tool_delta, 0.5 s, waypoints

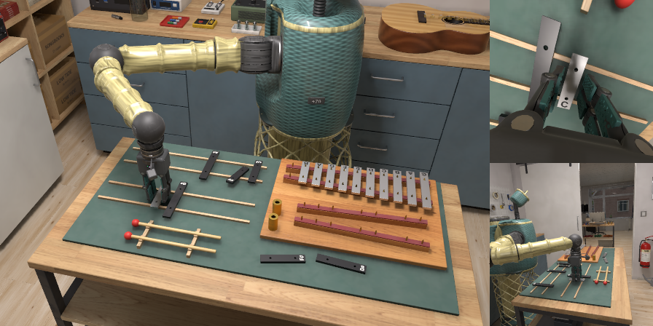R -251 936 1067, 1 100 0, -98 1 19, 33. Base. Camera 977, 0 61 79, 100 -1 0

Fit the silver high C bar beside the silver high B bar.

R499499506500500500481 B500500500
